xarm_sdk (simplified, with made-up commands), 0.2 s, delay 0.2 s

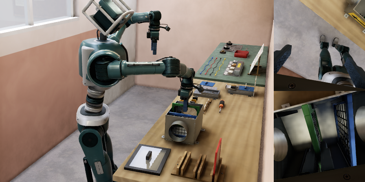R 489 -19 152, 0 0 -100, -38 -92 0, 7. L 322 258 426, 1 0 -100, 0 -100 0, 110. Base. Camera 125 -1867 870, 5 95 -31, 100 -4 3
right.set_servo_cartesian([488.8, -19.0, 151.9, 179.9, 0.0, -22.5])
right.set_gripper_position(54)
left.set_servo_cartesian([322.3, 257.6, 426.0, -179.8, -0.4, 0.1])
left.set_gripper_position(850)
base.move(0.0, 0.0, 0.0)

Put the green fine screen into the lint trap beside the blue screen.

right.set_servo_cartesian([490.3, -18.6, 119.1, 179.9, -0.1, -22.5])
right.set_gripper_position(0)
left.set_servo_cartesian([322.2, 257.7, 426.1, -179.8, -0.4, 0.1])
